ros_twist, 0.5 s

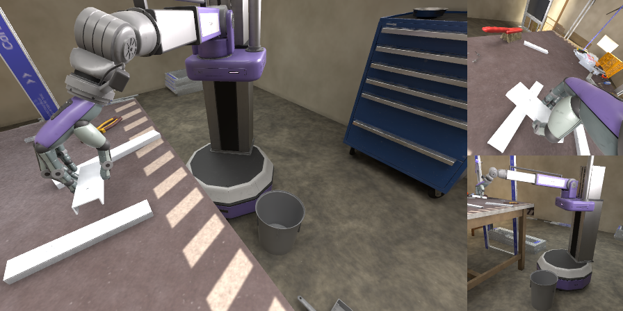R 865 12 893, 12 11 -99, 74 -67 2, 31, tips 16 22 122, 20 68 123, 4 67 123, -12 65 120, -28 64 108. Camera 1075 328 1136, -77 -20 -60, -21 98 -5

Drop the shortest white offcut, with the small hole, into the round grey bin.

twist: {linear: {x: -0.007, y: 0.006, z: 0.002}, angular: {x: 0.01, y: 0.01, z: 0.02}}
gripper: {position: 0.016}
thumb: {thumb_x: -0.002, thumb_y: -0.001, thumb_z: 0.001}
index: {index_x: 0.000, index_y: 0.000, index_z: 0.000}
middle: {middle_x: 0.000, middle_y: 0.000, middle_z: 0.000}
ring: {ring_x: 0.000, ring_y: 0.000, ring_z: 0.000}
little: {little_x: 0.000, little_y: 0.000, little_z: 0.000}
